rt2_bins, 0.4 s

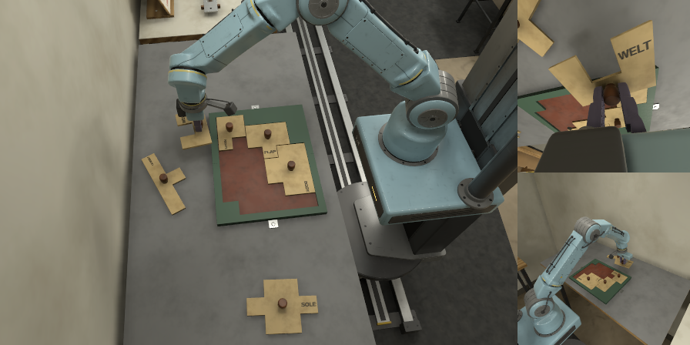R 640 -63 88, 1 -1 -100, -4 -100 1, 19. Base. Camera 561 608 921, -6 -52 -85, -99 12 0

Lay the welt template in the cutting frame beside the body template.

0 104 169 128 129 127 24 218 128 128 128
